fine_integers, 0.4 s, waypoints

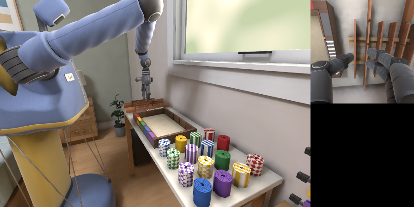R 591 185 122, -2 5 -100, -18 98 6, 29, tips 0 -32 177, 15 20 178, -15 20 178. Base. Camera 530 -929 434, 11 94 -31, 99 -12 -3
59098,18519,12218,2762,-31136,-883,2876,0,-3164,17680,1517,1962,17825,-1517,1962,17825,0,0,0

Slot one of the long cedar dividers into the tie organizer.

58044,20433,10325,2956,-31162,-1024,758,0,-1528,17284,1517,909,17530,-1517,909,17530,-1,2,1
